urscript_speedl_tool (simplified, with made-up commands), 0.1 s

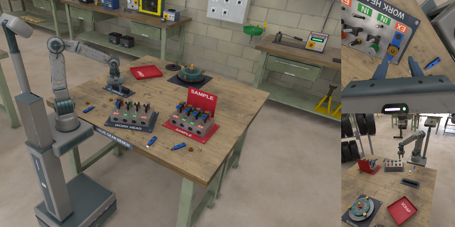R -328 879 1569, 0 100 -1, -94 0 -34, 49. Base. Camera 2050, 3 55 83, 100 -6 0

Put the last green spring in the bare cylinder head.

speedl(in_tool([-0.066, 0.043, -0.035, 0.01, 0.01, -1.33]), a=5)
rq_move(142)
set_base([0.000, 0.000, 0.00])
